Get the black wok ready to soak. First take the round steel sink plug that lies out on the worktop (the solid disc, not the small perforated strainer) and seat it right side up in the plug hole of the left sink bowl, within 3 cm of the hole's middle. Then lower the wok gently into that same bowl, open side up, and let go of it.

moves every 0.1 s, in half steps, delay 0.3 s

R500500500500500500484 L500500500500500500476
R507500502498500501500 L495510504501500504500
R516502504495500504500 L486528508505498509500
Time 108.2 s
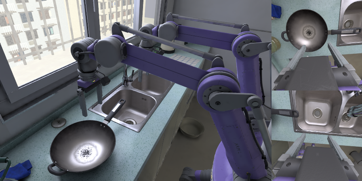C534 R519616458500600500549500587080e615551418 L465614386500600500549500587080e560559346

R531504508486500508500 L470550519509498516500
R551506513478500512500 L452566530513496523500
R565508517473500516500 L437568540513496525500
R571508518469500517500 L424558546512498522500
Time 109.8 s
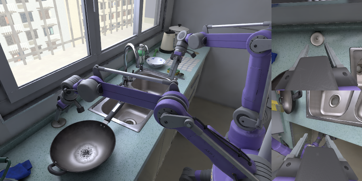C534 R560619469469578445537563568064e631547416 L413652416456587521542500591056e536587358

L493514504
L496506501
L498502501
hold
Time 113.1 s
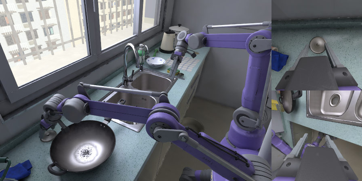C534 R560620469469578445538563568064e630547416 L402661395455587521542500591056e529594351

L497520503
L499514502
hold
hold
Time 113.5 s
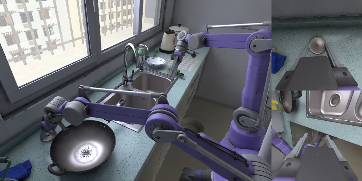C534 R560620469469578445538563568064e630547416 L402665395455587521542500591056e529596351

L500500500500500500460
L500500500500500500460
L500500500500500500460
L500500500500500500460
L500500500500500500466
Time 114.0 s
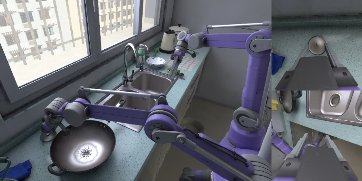C534 R560620469469578445538563568064e630547416 L402666396455587521542500591056e528597352

hold
hold
hold
hold
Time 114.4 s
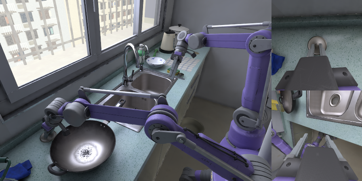C534 R560620469469578445538563568064e630547416 L402666396455587521542500591015e528597352

hold
L502490501
L507476504499498498500
L513460509499496496500
L521450517499496496500
L540458532499496496500
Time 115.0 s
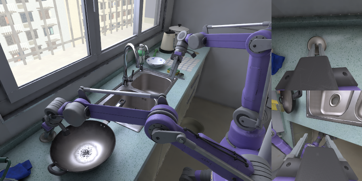C534 R560620469469578445538563568064e630547416 L402666396455587521542500591012e528596352

L558472550499494496500
L572488563498494494500
R500500500 L579496569498494494500
L582500571498494494500
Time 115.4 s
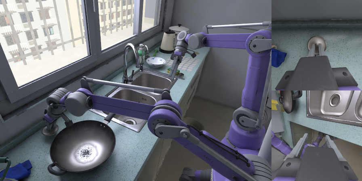C534 R560620469469578445538563568064e630547416 L407657400457588519540499592012e532591353

L582500573498494494500
L581498573498494494500
L581498573498496494500
L582500571498496494500
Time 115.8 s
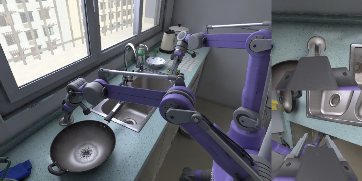C534 R560620469470578445538563568064e630547416 L423655414459590516535499594012e541581358

L582500571498494494500
L582498573498494494500
L581500573498494494500
L581500573498496494500
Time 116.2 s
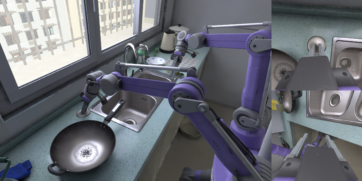C534 R560620469470578445538563568064e630547416 L441655430462591514532499595012e548576363

L580500571498496494500
L581506567498494494500
L579518561498492492500
L577534551500492492500
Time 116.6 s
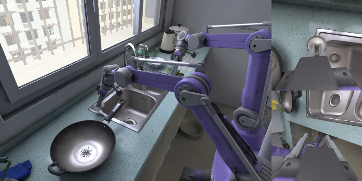C534 R560620469470578445538563568064e630547416 L458655446465593511528499596012e554574369

L571548540500492492500
L569564531497490490500
L567576523497490488500
L563584518497490488500
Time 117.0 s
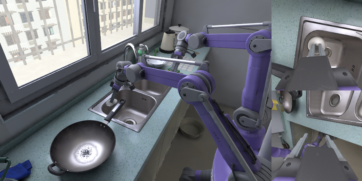C534 R560620469469578445538563568064e630547416 L475659459469595508522499597012e558575375

L561588516497490490500
L552590515498492492500
L541588513498494494500
L530584512499498496500
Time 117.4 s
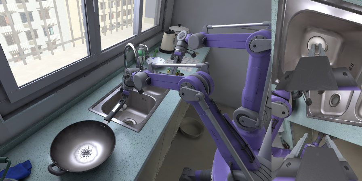C534 R560620469469578445538563568064e630547416 L489674464475597505515499599012e560580381

L522576511
L513554509
L508530506
L503514503
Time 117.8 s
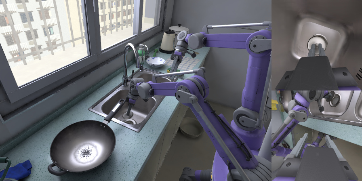C534 R560620469469578445538563568064e630547416 L499693467479598502511500599012e560587387

L501506502
L500502500
hold
hold
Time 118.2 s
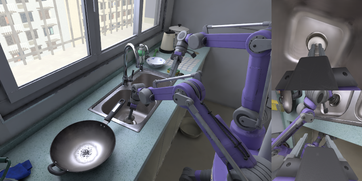C534 R560620469469578445538563568064e630547416 L501701469479598502511500599012e559592390

hold
L498510499
L496522499
L496528499
L500530500
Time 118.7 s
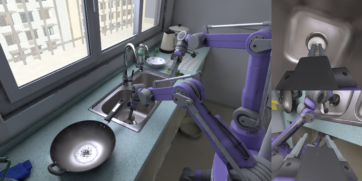C534 R560620469469578445538563568064e630547416 L501702469479598502511500599012e559592390

L502526499
L506520498
L506514498
L504512499500500500532
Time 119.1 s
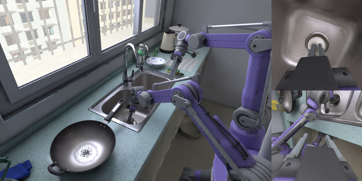C534 R560620469469578445538563568064e630547416 L500707469479598502511500599012e558596391

hold
hold
hold
hold
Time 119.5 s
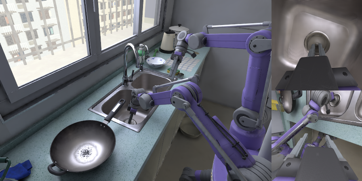C534 R560620469469578445538563568064e630547416 L501711468479598503511500599012e558597392

hold
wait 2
L502486499
L501466498
L503438495
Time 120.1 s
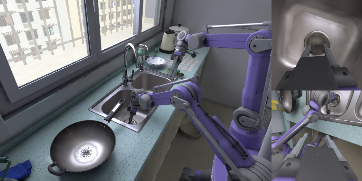C534 R560620469469578445538563568064e630547416 L501711468479598502511500599044e558597392

L504414493
L508400492
L513396488499502498500
L516396483499506496500
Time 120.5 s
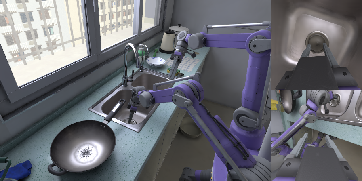C534 R560620469469578445538563568064e630547416 L501706468479598502511500599044e559592390

L519396480499508496500
L521396480499510496500
L523396479498510494500
L519400472496510495500
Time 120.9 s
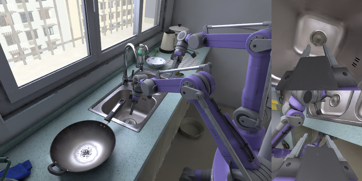C534 R560620469469578445538563568064e630547416 L504684466480598502512500599044e563579382

R498502499 L515406465497510497536
R487506491496500501500 L507410452499510496500
R472512481491500505500 L502416441498510494500
R449522466484500511500 L496422433498510494500
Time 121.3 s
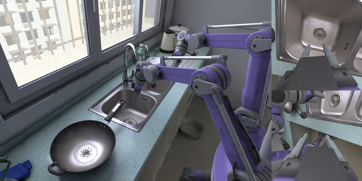C534 R560620469469578445538563568064e630547416 L509659460484599502520501598044e568567373

R429532453477502513500 L492426427498510494500
R416538444473500516500 L489428422498510494500
R411540442471500516500 L488430420498510494500
R411540442471500516500 L483436417496510495500
